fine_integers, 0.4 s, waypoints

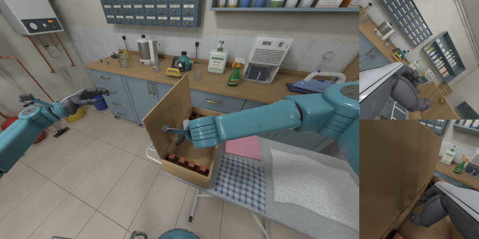R 444 43 1002, 2 39 -92, 99 -14 -4, 13, tips 15 27 124, 15 66 125, 7 44 74. L 509 356 1147, -3 -99 13, -100 3 0, 47, tips 15 -16 124, 21 -78 126, 4 -78 125. Base. Head 6 43. Camera 140 8 1398, 73 7 -68, 10 -99 0
44422,4301,100177,-21379,-18375,-3934,1276,1511,2721,12441,1526,6626,12547,660,4366,7384,50880,35616,114679,10948,-11265,12489,4667,1547,-1597,12410,2096,-7775,12552,418,-7752,12535,0,0,0,1007,7515

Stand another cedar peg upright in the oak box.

55835,727,98707,-17826,-20598,-4624,1347,1524,2703,12439,1526,6726,12547,655,4337,7333,50914,35631,114758,10944,-11263,12489,4654,1553,-1562,12409,2092,-7836,12507,422,-7745,12539,-4,-21,-3,1003,7517
